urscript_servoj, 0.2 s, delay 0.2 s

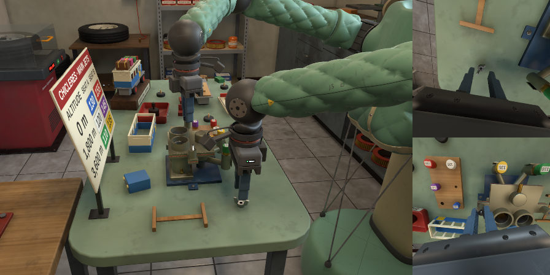R joints 107 7 -103 80 -71 83 53, 806 181 123, -1 0 -100, -27 96 0, 15. L joints -44 123 34 112 106 -68 40, 703 421 48, 0 1 -100, 1 -100 -1, 32. Torso joints 509. Base. Camera 854 1016 496, -11 -88 -46, -99 11 1
servoj([1.8727, 0.1296, -1.8010, 1.3968, -1.2393, 1.4403, 0.9333]) # right
rq_move(221) # right
servoj([-0.7745, 2.1419, 0.5945, 1.9504, 1.8471, -1.1895, 0.7034]) # left
rq_move(182) # left
set_torso([0.509])
set_base([0.000, 0.000, 0.0000])

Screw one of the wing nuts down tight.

servoj([1.8914, 0.1228, -1.8268, 1.3946, -1.2224, 1.4266, 1.2220]) # right
rq_move(255) # right
set_base([0.000, 0.000, 0.0003])
